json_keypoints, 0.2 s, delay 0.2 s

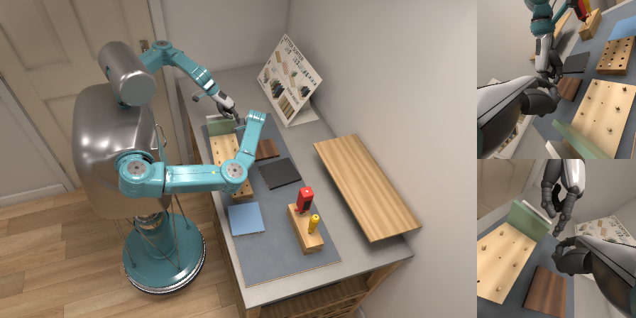R 517 84 134, 0 -1 -100, 23 97 -1, 0, tips 33 78 94, 29 110 121, 5 40 64. L 435 185 170, 0 0 -100, -87 49 0, 0, tips 33 -78 95, 29 -110 122, 5 -40 64. Base. Camera 207 -889 1219, 16 61 -78, 97 -26 0
{"right": {"points": [517.5, 85.1, 253.6, 515.1, 74.2, 133.7, 519.8, 93.7, 133.5], "thumb": [32.9, 77.9, 94.1], "index": [29.1, 109.6, 121.1], "middle": [5.4, 40.0, 64.2]}, "left": {"points": [434.3, 184.2, 290.4, 426.1, 189.6, 170.4, 443.4, 179.7, 170.4], "thumb": [33.2, -77.9, 95.0], "index": [29.0, -109.9, 121.5], "middle": [5.4, -40.0, 63.9]}, "base": [0.0, 0.0, 0.000]}

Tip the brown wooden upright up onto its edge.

{"right": {"points": [494.2, 75.2, 213.1, 489.5, 66.3, 93.1, 499.6, 83.6, 93.1], "thumb": [32.5, 77.7, 94.8], "middle": [5.4, 40.0, 64.0]}, "left": {"points": [509.1, 199.7, 261.7, 488.4, 205.0, 143.2, 505.7, 195.1, 141.4], "thumb": [33.1, -77.9, 94.9], "index": [28.9, -110.1, 121.4], "middle": [5.4, -40.0, 63.8]}, "base": [-0.1, 0.1, 0.000]}
